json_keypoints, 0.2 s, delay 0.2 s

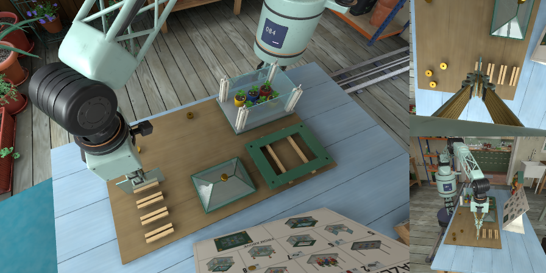R 1073 116 105, 0 0 -100, 43 90 0, 1. Base. Camera 1099 393 680, -37 -34 -86, -66 75 -1
{"arm": {"points": [1073.1, 116.3, 225.1, 1068.3, 106.6, 105.1, 1077.5, 126.0, 105.1]}, "base": [0.0, 0.0, 0.000]}

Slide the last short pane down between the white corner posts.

{"arm": {"points": [1069.8, 116.7, 276.4, 1065.7, 107.6, 156.4, 1073.9, 125.8, 156.4]}, "base": [-0.1, 0.1, 0.000]}
